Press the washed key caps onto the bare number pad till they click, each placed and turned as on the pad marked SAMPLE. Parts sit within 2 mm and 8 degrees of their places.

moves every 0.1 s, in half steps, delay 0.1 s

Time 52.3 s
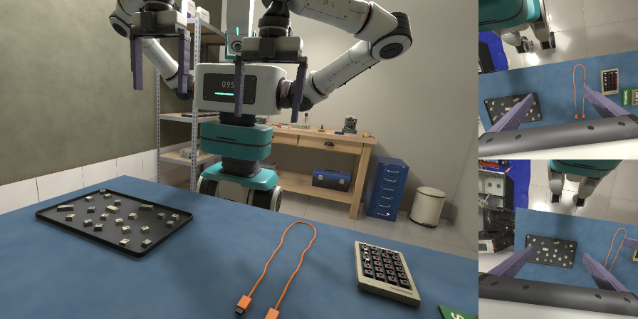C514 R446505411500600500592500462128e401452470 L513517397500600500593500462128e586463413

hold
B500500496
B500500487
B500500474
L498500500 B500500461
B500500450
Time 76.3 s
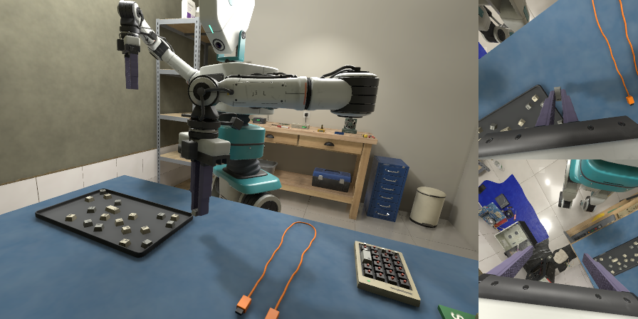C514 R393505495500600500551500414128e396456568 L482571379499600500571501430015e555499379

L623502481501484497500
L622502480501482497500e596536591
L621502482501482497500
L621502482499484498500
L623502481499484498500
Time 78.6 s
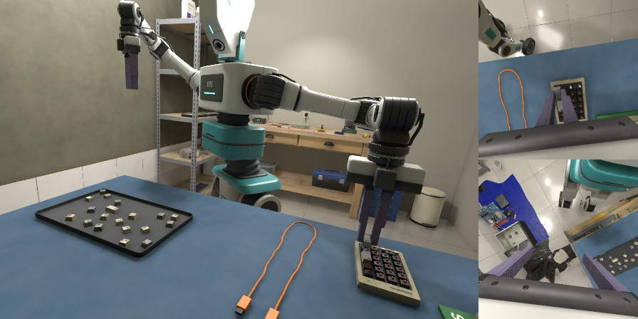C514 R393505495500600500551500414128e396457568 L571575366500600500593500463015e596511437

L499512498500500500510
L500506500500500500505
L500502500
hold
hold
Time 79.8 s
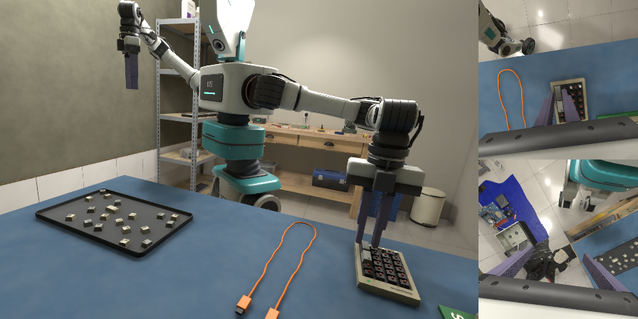C514 R393505495500600500551500414128e396457568 L571576366500600500593500463020e597511437

hold
hold
L500502500
L500506500
L500512500
L500514500
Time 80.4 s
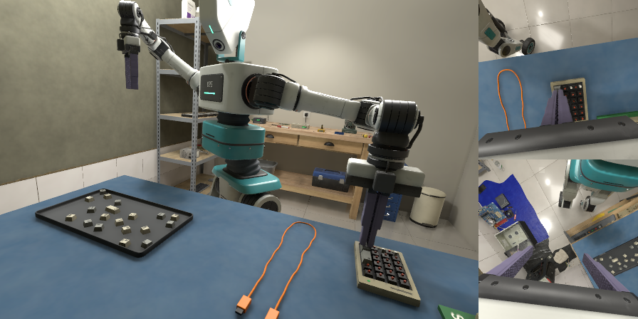C514 R393505495500600500551500414128e396457568 L571576366500600500593500463002e596511437

L500514500e497512499
L500516500
hold
hold
L500496500
L496478500500502500521
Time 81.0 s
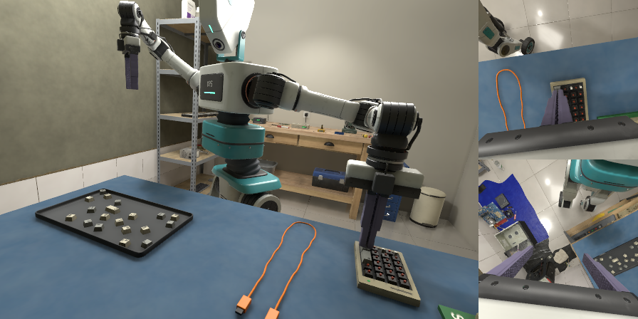C514 R392505495500600500551500414128e396456568 L571577366500600500593500463002e596512437

L479470504500506500500
L456474509500514500500
L428480513500524500500
L406482517500532500500e494500468
L392484521501536502500e490500454
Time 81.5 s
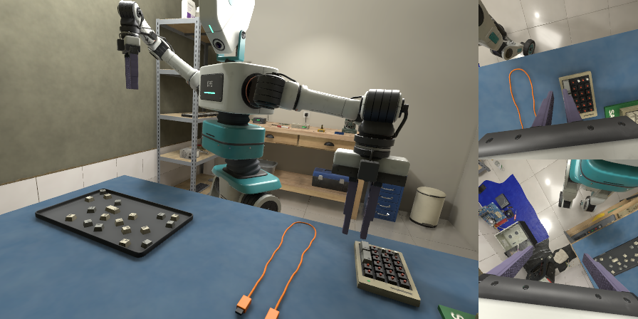C514 R393505495500600500551500414128e396456568 L562571368500600500588500453023e596509434

L384484522501536502500e483500440
L382488523501538502500e477496430
L382492523501538502500e468492419
L382494523501538502500e462492413
L381496521501538502500e449484404
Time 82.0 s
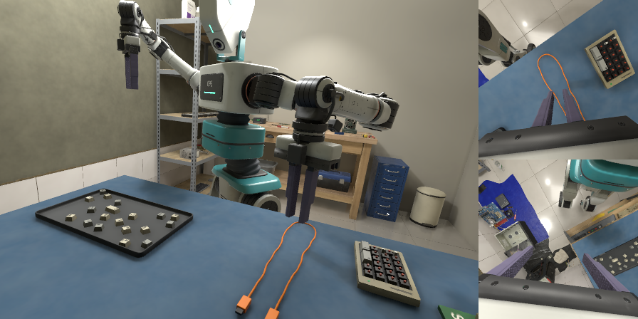C514 R393505495500600500551500414128e396456568 L531567374500600500567500425023e591508417

L381498521501538502500e438482402
L382498523501538502500e425480403
L382498523499538503500e414480410
L382500523499538503500
L381502521501538502500
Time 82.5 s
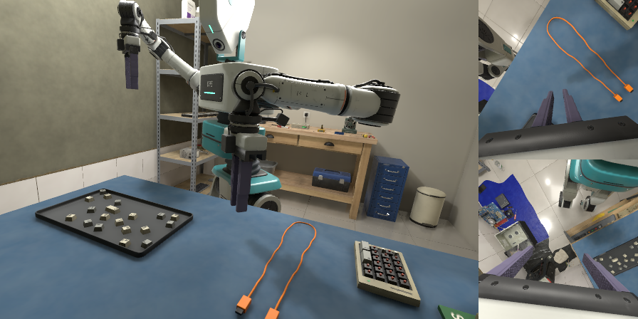C514 R393505495500600500551500414128e396456568 L498567380501600500536500407023e572503391

L381504521501538502500
L381506521499538503500
L381506521499538503500
L381508521501538502500
L381510521501538502500
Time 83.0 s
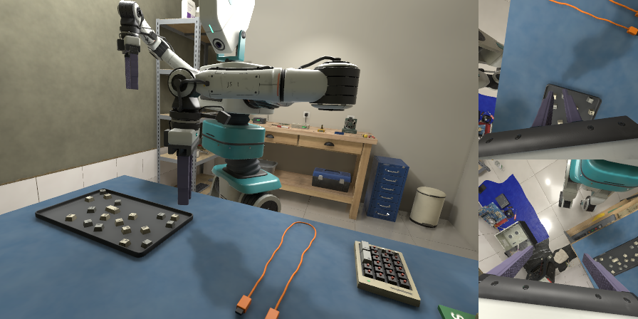C514 R393505495500600500551500414128e396456568 L466568386501600500500500400023e539496373

L381512521499538503500
L384516519499538503500e384496504
L390520517499534503500e394498512
L403522514499528503500e407500518
L424520510499518503500e431506518
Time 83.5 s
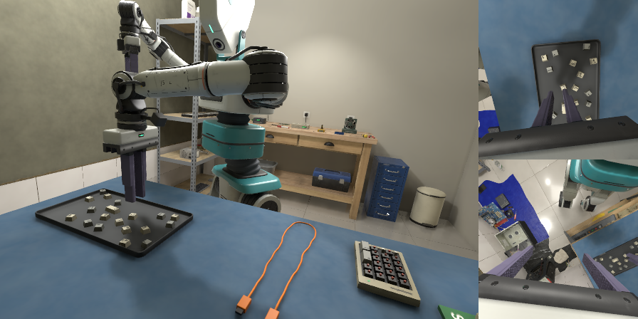C514 R393505495500600500551500414128e396456568 L434572392501600501465501406023e506495372

L447518505499510503500
L469514503
L484508501499502503500
L492504498
hold
